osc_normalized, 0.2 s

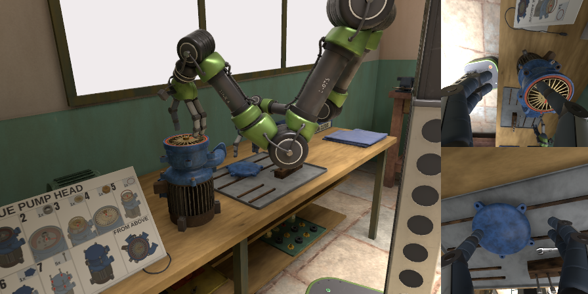R 596 -245 88, 0 7 -100, -42 -91 -7, 109, tips 0 -62 146, 12 63 147, -12 64 147. L 498 355 366, 1 -7 -100, 96 -27 3, 74, tips 0 47 146, 12 -45 147, -12 -45 147. Base. Camera -20 1071 592, 47 -82 -31, -87 -48 -4

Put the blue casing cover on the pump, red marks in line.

[-0.006, -0.004, -0.001, 0.057, 0.002, 0.073, -0.42, 0.000, 0.045, 0.004, 0.000, -0.043, 0.003, 0.000, -0.042, 0.003, 0.043, -0.297, -0.013, -0.049, -0.025, -0.149, 0.13, 0.000, -0.040, 0.000, 0.000, 0.046, 0.000, 0.000, 0.046, 0.000, 0.000, 0.000, 0.000]
